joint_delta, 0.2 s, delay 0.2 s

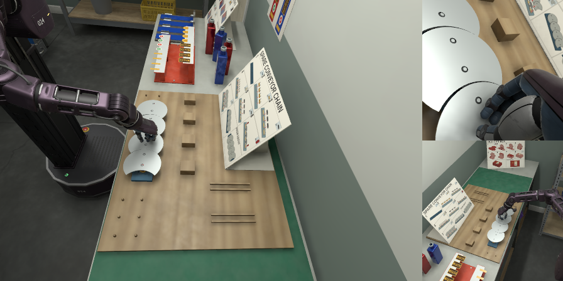R joints 69 65 -86 74 96 -50 -25, 512 -376 886, -18 -10 -98, 85 48 -21, 6, tips 13 28 105, 19 46 103, 5 48 104, -8 34 55, -18 33 50. Torso joints 704. Base. Camera 668 -872 1527, 11 61 -78, 99 -4 11

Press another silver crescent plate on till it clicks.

R495499497493500496494510t500499500i502512504m500507503r500500501l500500500 T499 B500500500
